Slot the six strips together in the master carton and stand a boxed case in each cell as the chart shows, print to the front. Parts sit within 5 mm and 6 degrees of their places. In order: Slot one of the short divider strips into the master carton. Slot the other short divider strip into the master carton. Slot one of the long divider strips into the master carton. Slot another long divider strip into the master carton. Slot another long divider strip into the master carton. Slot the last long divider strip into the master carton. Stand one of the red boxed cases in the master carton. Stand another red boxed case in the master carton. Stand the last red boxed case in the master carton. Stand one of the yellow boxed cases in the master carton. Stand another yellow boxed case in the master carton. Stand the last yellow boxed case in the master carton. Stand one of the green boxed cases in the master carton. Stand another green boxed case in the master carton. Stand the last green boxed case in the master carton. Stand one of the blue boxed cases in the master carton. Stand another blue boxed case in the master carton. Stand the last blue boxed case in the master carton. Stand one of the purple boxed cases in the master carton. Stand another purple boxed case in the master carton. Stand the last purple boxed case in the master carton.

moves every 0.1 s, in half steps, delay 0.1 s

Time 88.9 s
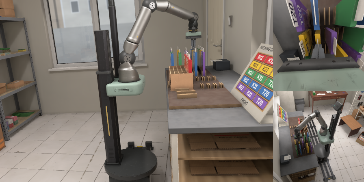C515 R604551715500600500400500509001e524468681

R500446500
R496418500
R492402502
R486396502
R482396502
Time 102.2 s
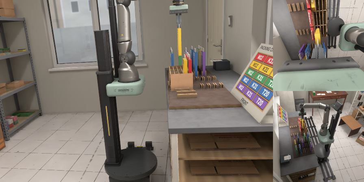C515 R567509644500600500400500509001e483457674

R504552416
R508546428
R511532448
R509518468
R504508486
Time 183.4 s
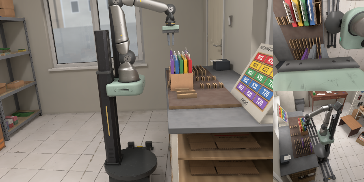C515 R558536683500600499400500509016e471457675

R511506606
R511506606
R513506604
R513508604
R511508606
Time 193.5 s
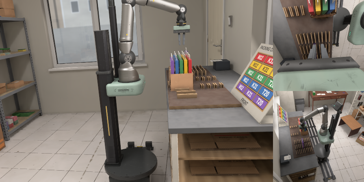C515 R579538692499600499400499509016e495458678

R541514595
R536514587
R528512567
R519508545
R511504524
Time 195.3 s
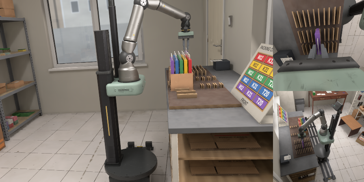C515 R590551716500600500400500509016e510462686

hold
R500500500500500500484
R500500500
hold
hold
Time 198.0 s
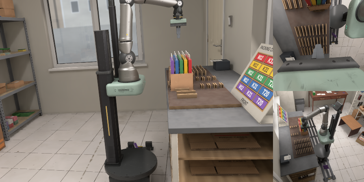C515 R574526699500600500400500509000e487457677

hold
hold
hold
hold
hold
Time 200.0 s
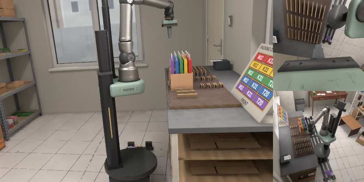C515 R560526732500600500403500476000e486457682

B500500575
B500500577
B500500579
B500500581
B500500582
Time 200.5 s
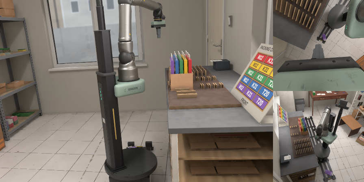C515 R537526758500600500416500445000e483457687

B500500582
B500500581
B500500580
B500500579
B500500577
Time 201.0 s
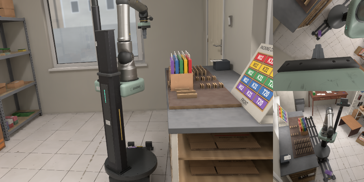C515 R508526775500600500437500422000e478457691

B500500574
B500500571
B500500567
B500500563
B500500557
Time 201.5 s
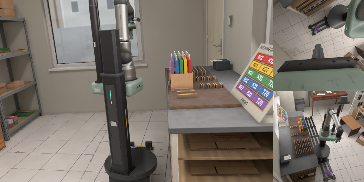C515 R480526782500600500460500408000e474457693

B500500552
B500500547
B500500541
B500500534
B500500527
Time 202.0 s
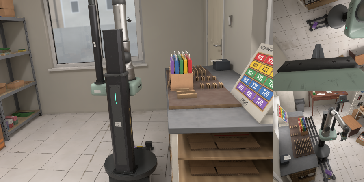C515 R462526782500600500477500403000e471457693

B500500521
B500500514
B500500507
hold
hold
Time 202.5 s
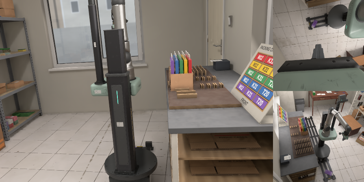C515 R457526782500600500481500402000e471457693

hold
R500502500
R500506500e500506500
R500514500e500514500
R500520500e500522500
R500524500e500526500
R500530500e500532500
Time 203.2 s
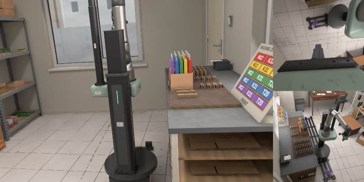C515 R457530782500600500481500402000e471461693

R500538500e500538500
R500544500e500542500
R500548500e500542500
R500550500e500540502
R500546500e500540500
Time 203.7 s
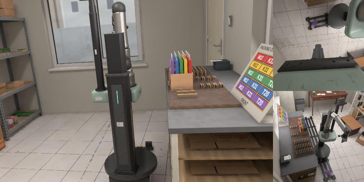C515 R457541782500600500481500402000e471472693

R500540500e500540500
R500538500e500540500
R500538500e500540500
R500540500e500540500
R500542500e500540500
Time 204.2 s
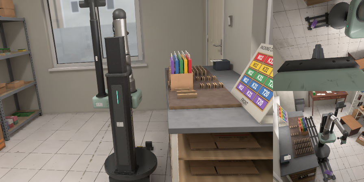C515 R457553782500600500481500402000e471483693

R500540500e500540500
R500540500e500540500
R500538500e500540500
R500538500e500540500
R500540500e500540500
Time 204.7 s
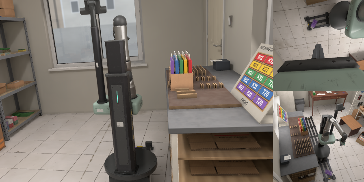C515 R457564782500600500481500402000e471495693

R500540500e500540500
R500540500e500540500
R500538500e500540500
R500542500e500540500
R500542500e500540500
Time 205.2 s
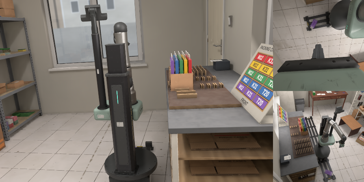C515 R457575782500600500481500402000e471506693

R500540500e500540500
R500538500e500540500
R500536500e500540500
R500540500e500540500
R500540500e500540500
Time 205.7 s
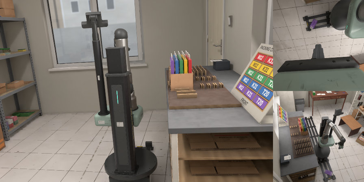C515 R457586782500600500481500402000e471517693

R500542500e500540500
R500540500e500540500
R500540500e500540500
R500540500e500540500
R500540500e500540500
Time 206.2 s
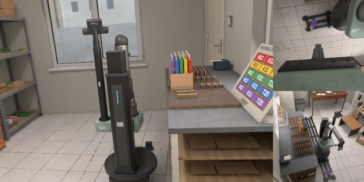C515 R457598782500600500481500402000e471528693

R500540500e500540500
R500538500e500540500
R500540500e500540500
R500540500e500540500
R500538500e500540500
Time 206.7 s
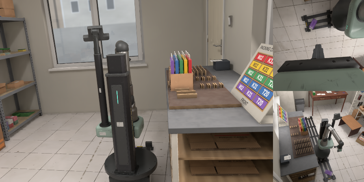C515 R457609782500600500481500402000e471540693

R500538500e500540500
R500540500e500540500
R500540500e500540500
R500538500e500540500
R500532500e500540498
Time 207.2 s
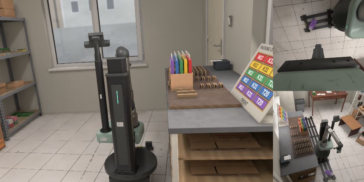C515 R457620782500600500481500402000e471551693

R500526500e500536498
R500518500e500526498
R500512500e500514500
hold
R500504500
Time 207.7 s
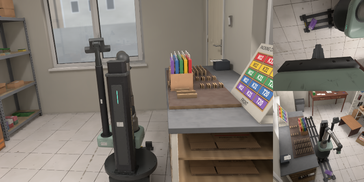C515 R457625782500600500481500402000e471557693

hold
hold
R500526508498488502540
R500552516498476504540
R501568520496470504540
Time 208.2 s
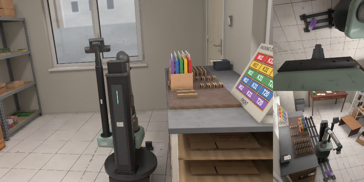C515 R457628783499600499485499401012e470557694

R501574522496466504540
R501580526496464506540
R501580524498464506523
R501580524498464506500
R499578524496464506500
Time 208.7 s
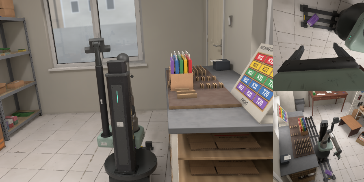C515 R457651790495600494521496402104e469560711

R499578524496466506500
R501578524498466506500
R503580524498464506500
R501580524496464506500
R501578524496464506500
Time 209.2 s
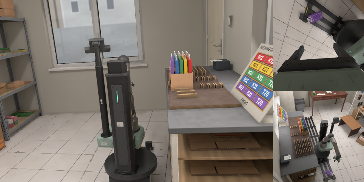C515 R458671796493599489551494414104e469565726

R501578524496464506500
R501578526498464504500
R503578524498464504500
R501578524496464506500
R501580524496466506500
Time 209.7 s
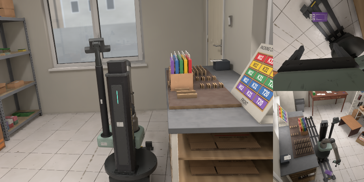C515 R458695803493598481580494440104e471580748

R503578524498466506500
R501578524498464506500
R503578524496464506500
R503580524496464506500
R503578524498464506500
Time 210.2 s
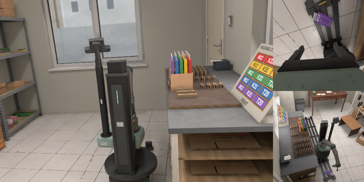C515 R459717810495597475596498471104e473597764

R503578524498464504500
R501578524496466504500
R501578524496466506500
R503578524498464506500
R503576524498464506500
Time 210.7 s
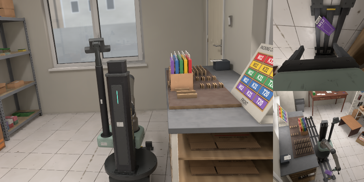C515 R460739817499595470600503505104e474619775

R501566520498464506500
R504556514498466504500
R504546510498466504500
R504542506496466506500
R504552506498472504500
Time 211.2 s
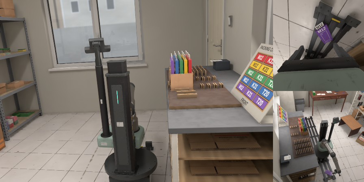C515 R460755821505594468592508539104e473636780

R506570504498478502500
R508588496498476504500
R512598488498472506500
R513594480498470506500
R511580478498470504500
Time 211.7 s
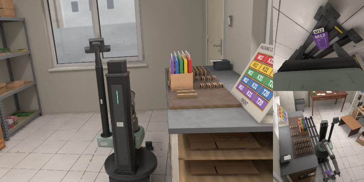C515 R463778820509594466578514561104e472657781

R508558482498476502500
R506536488500484502500
R502516494
R500504498500498500500
hold
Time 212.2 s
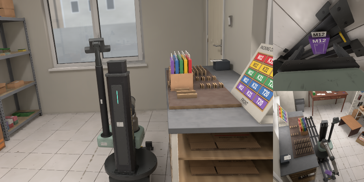C515 R464789816513594467567516572104e472664781

hold
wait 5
R498500502
hold
hold
hold
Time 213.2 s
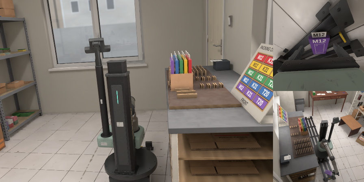C515 R464789817513593467567516572104e471664781

R502514494500502500500
R504530490500502502500
R506536488500504502500
R506536490
R506538490500502502500
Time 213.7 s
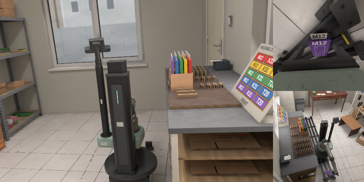C515 R465796814511594467569517571104e472670780

R506536488500504502500
R506530490
R504522494502502502500
hold
R500502500
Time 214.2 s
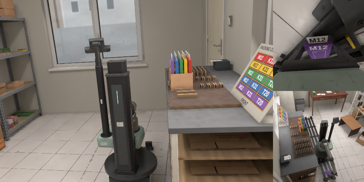C515 R467803812509594467570518569104e474676778

hold
R498500500500500500460
R500500500500500500460
R500500500500500500460
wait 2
R500500500500500500490
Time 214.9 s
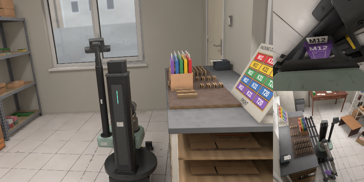C515 R466804812509594467570518569085e474676778

R500500500500500500490
R500500500500500500490
R500500500500500500490
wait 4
R502476498
R506448498
R510428502
R510420500498500500490
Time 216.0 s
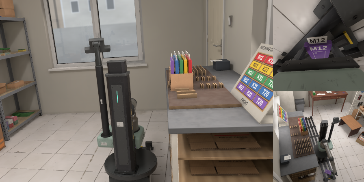C515 R468794812509594467570518569082e475665780

R512414500500498500490
R512410500502496500490
R514406500504494502500
R514400502506492504500
R514396502506490504500
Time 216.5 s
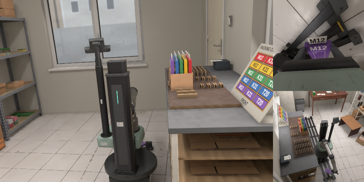C515 R471768812508596472566516573080e480637780

R514396502504490502500
R514398502504492502500
R514398502506494504500
R514398502506492504500
R514396500504492502500
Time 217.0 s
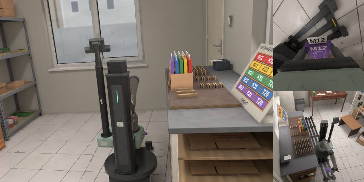C515 R475739813507597478559513579080e485611771

R512398500504492502500e521426455
R514398502506492504500
R516398502506492504500
R514396502506492502500
R512398502506494502500
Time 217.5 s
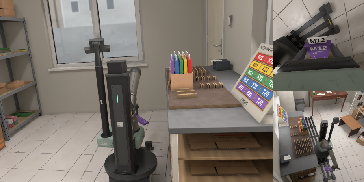C515 R479710813506599485553510584080e490591757

R514398502506494502500
R514398502504492504500
R514396502504492504500
R514398502506492502500
R514398500506492502500
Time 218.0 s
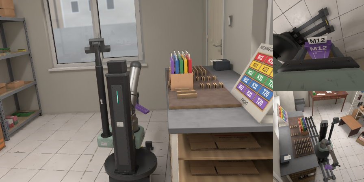C515 R483681814504599491546506588080e491577742

R514398502506492504500
R514398502506492504500
R514398502506492502500
R514398502506492502500
R512408502506494502500
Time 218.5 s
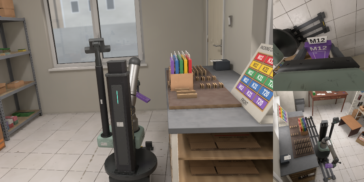C515 R487653815502600497539502592080e490569729

R510422502504494502500
R508446500502496502500
R504466500502498502500
R502484502
hold
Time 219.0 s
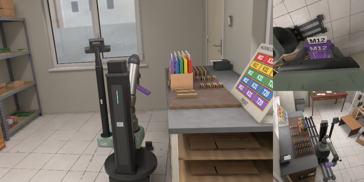C515 R488639815500600500536500593080e489567725

hold
hold
R500500500500500500506
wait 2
R500500500500500500506
hold
